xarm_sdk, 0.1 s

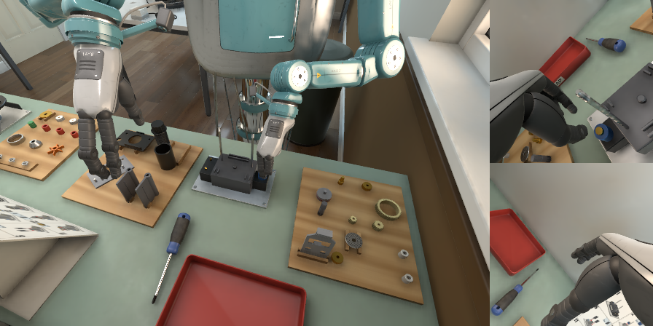R 531 -200 305, 0 0 -100, 100 0 0, 96, tips 15 -12 123, 21 106 124, 4 106 125. L 401 36 109, 1 1 -100, -97 26 0, 13, tips 15 -27 124, 16 -66 126, 7 -43 74. Base. Camera 801 0 567, -67 -3 -74, -5 100 1
right.set_servo_cartesian([531.0, -199.7, 305.0, -180.0, 0.0, 90.0])
right.set_gripper_position(850)
right.move_thumb(15.0, -12.0, 123.1)
right.move_index(21.2, 105.6, 124.3)
right.move_middle(4.0, 106.3, 125.3)
left.set_servo_cartesian([401.2, 35.9, 108.7, -179.7, 0.7, -104.9])
left.set_gripper_position(115)
left.move_thumb(15.1, -26.6, 124.1)
left.move_index(15.5, -66.0, 125.6)
left.move_middle(6.7, -43.2, 74.5)
base.move(0.0, 0.0, 0.0)

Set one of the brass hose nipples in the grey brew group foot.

right.set_servo_cartesian([530.9, -199.3, 305.0, -180.0, 0.0, 90.0])
left.set_servo_cartesian([391.8, 85.1, 108.7, -179.3, 2.5, -110.4])
left.set_gripper_position(105)
left.move_thumb(15.1, -25.6, 124.1)
left.move_index(15.5, -64.0, 124.6)
left.move_middle(6.6, -43.3, 74.6)
base.move(0.1, 0.0, 0.0)
